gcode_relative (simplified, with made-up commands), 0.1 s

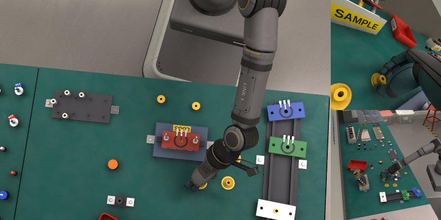R 596 104 16, 11 2 -99, 76 -64 7, 23, tips 13 22 104, 18 57 105, 4 57 105. Base. Camera 703 50 1344, -20 -6 -98, -27 96 -1

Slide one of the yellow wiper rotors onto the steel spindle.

G91 G1 X0.0 Y0.0 Z0.0 A0.0 B0.0 C0.0 S17.0
M100 (thumb) 0.2 5.1 -0.2
M100 (index) 0.0 -5.1 0.0
M100 (middle) 0.0 -4.6 0.0
